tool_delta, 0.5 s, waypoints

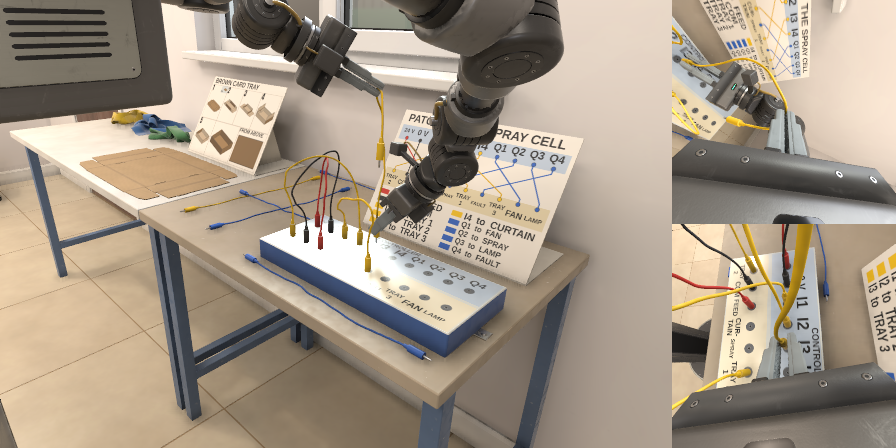R 87 368 832, -53 77 37, 57 0 82, 11. L 65 101 797, 85 49 18, 50 -87 0, 2. Base. Camera 1208, 1 40 92, 100 -1 0

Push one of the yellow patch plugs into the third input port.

R482499522499499499489 L493455498500500500498 B500500500
